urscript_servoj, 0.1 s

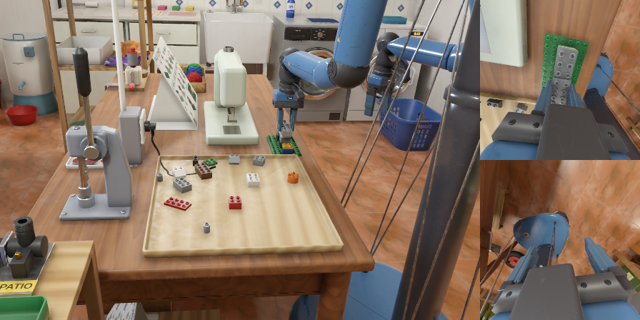R joints 2 -29 121 0 -91 -2, 253 -222 882, 0 0 -100, 0 -100 0, 94. L joints -24 2 86 0 -88 -14, 413 69 836, 0 1 -100, -62 -78 0, 31. Torso joints 805. Base. Camera -458 1115 1353, 65 -63 -43, -68 -73 4
servoj([0.0376, -0.5128, 2.1051, 0.0000, -1.5920, -0.0376]) # right
rq_move(0) # right
servoj([-0.4192, 0.0321, 1.5022, -0.0047, -1.5371, -0.2497]) # left
rq_move(172) # left
set_torso([0.805])
set_base([0.000, 0.000, 0.0000])

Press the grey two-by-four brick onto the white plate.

servoj([0.0376, -0.5109, 2.1036, 0.0000, -1.5931, -0.0375]) # right
servoj([-0.4184, 0.0372, 1.4824, -0.0045, -1.5222, -0.2505]) # left
rq_move(201) # left
set_base([0.000, 0.000, -0.0001])
